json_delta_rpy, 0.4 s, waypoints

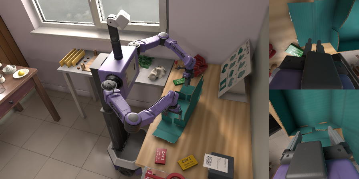R 454 -123 92, 4 10 -99, 98 -21 2, 93. L 502 240 94, -2 -12 -99, -43 -90 11, 20. Base. Camera 611 -1069 1219, -31 68 -66, 94 32 -11

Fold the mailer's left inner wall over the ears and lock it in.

{"right": {"position": {"x": 2.5, "y": -2.0, "z": -11.2}, "rotation": {"roll": -0.2, "pitch": 1.2, "yaw": -0.1}, "grip": 1.00}, "left": {"position": {"x": 46.3, "y": 82.8, "z": -43.2}, "rotation": {"roll": 2.0, "pitch": 1.0, "yaw": 11.4}}}
